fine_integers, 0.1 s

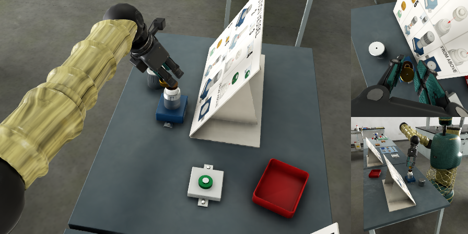R 842 182 155, 47 24 -85, 47 -89 0, 34. Base. Camera 692 -586 794, 15 68 -72, 98 -22 0
84161,18193,15470,-28199,-6974,-8022,3374,0,0,0

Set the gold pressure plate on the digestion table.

80591,15585,13647,-28267,-6861,-7983,2299,16,1,1
